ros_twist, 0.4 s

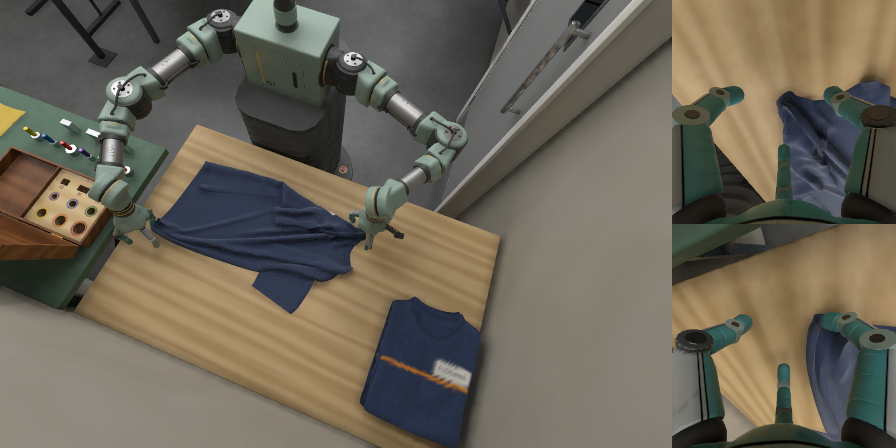R 713 -241 828, 26 2 -97, -69 71 -17, 84, tips 0 -48 147, 47 27 145, -42 24 147. L 435 439 872, 0 0 -100, 97 26 0, 99, tips 0 57 147, 50 -29 147, -50 -29 147. Base. Camera 774 414 1822, -32 -8 -94, -36 93 4

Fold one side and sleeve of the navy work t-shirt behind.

right_twist: {linear: {x: -0.008, y: 0.005, z: 0.051}, angular: {x: -0.01, y: 0.06, z: 0.01}}
right_gripper: {position: 0.100}
right_thumb: {thumb_x: 0.000, thumb_y: -0.017, thumb_z: 0.000}
right_index: {index_x: 0.007, index_y: 0.006, index_z: 0.003}
right_middle: {middle_x: -0.011, middle_y: 0.009, middle_z: 0.000}
left_twist: {linear: {x: 0.000, y: 0.000, z: 0.000}, angular: {x: 0.00, y: 0.00, z: 0.00}}
left_gripper: {position: 0.100}
left_thumb: {thumb_x: 0.000, thumb_y: 0.000, thumb_z: 0.000}
left_index: {index_x: 0.000, index_y: 0.000, index_z: 0.000}
left_middle: {middle_x: 0.000, middle_y: 0.000, middle_z: 0.000}
cmd_vel: {linear: {x: 0.000, y: 0.000}, angular: {z: 0.000}}
